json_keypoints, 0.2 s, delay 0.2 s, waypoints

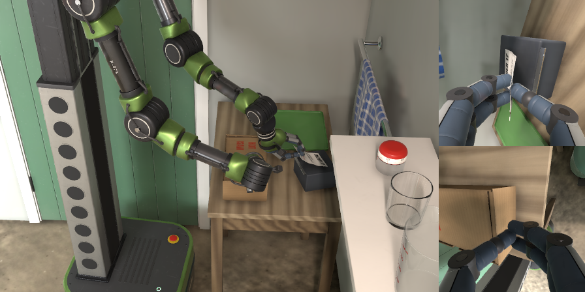R 499 -163 121, -5 43 -90, 18 -89 -43, 0, tips 0 -4 144, 12 4 146, -12 6 146. L 634 2 130, 74 31 -60, -55 -23 -80, 0, tips 0 6 144, 12 -8 146, -12 -6 146. Base. Camera 608 -1560 1357, -12 78 -61, 99 15 0
{"right": {"points": [504.8, -214.3, 229.2, 497.5, -154.4, 125.0, 501.1, -172.1, 116.5], "thumb": [0.0, -3.7, 144.0], "index": [11.5, 4.0, 146.2], "middle": [-11.5, 5.6, 145.8]}, "left": {"points": [545.2, -34.9, 202.0, 628.2, -0.1, 122.0, 639.3, 4.6, 138.0], "thumb": [0.0, 5.9, 144.1], "index": [11.5, -7.8, 146.1], "middle": [-11.5, -6.2, 146.0]}, "base": [0.0, 0.0, 0.000]}

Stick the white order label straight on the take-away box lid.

{"right": {"points": [505.2, -215.2, 228.1, 498.0, -155.4, 123.8, 501.5, -173.2, 115.3], "thumb": [0.0, -2.8, 144.2], "index": [11.5, 1.9, 145.9], "middle": [-11.5, 6.1, 146.1]}, "left": {"points": [524.2, -39.1, 259.8, 608.5, -3.1, 181.7, 619.4, 1.5, 198.3], "thumb": [0.0, 0.0, 141.3], "index": [11.5, -2.1, 142.8], "middle": [-11.5, 2.6, 141.9]}, "base": [-0.2, -0.1, 0.000]}
